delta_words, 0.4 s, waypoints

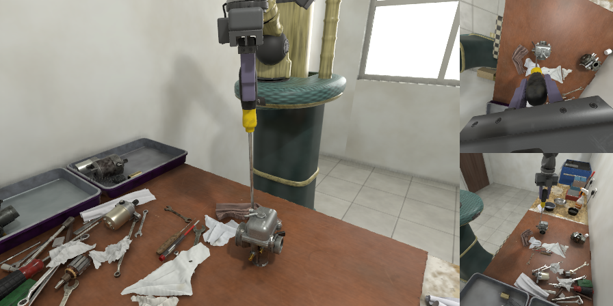R 30 94 465, 3 100 -1, -11 -1 -99, 33. Camera 437, -1 41 91, 100 3 0

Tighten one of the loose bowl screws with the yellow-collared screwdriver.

R left 4 near 1 tipaway 1 cw 35 tipright 1 close 10
